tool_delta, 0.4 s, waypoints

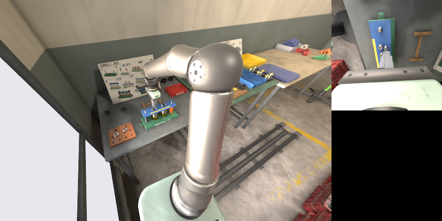R -72 469 504, 0 100 1, -48 0 88, 0. Base. Head -22 46. Camera 599, 0 72 70, 100 0 0

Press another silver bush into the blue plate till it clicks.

R499500514500500500501 B500500500 E500500
